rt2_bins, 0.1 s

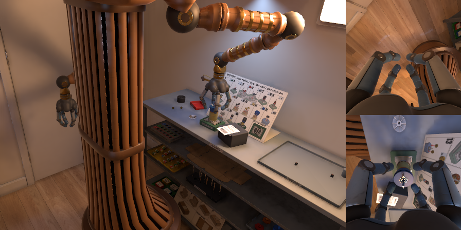R 494 -123 924, 0 0 -100, 74 -67 0, 77, tips 0 -49 179, 49 0 179, 0 48 179, -49 0 179. L -115 559 701, 0 0 -100, 98 17 0, 30, tips 0 25 179, 24 0 179, 0 -25 179, -25 0 179. Base. Camera -652 -1023 1589, 60 66 -45, 76 -65 5

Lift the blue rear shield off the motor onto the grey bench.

0 128 128 126 128 128 128 154 128 128 128 128 128 128 128 128 128 128 128 128 128 128 128 128 128 128 216 128 128 128 128 128 128 128 128 128 128 128 128 128 128 128
